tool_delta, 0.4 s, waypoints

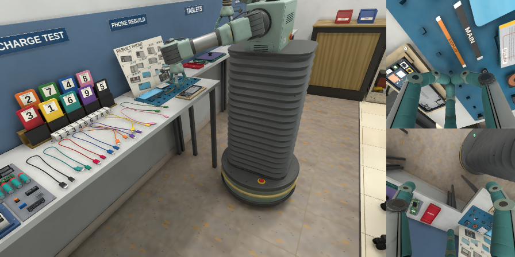R 216 229 1583, 0 100 0, -54 0 -84, 142, tips 0 -82 147, 71 41 147, -71 41 147. L -131 479 1254, 0 100 0, -84 0 55, 4, tips 0 10 133, 9 -5 133, -9 -6 133. Base. Camera 1310, -4 54 84, 100 8 0

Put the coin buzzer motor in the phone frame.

R500500500 L457422496500500500496t500498498i496502497m503503497 B500500500
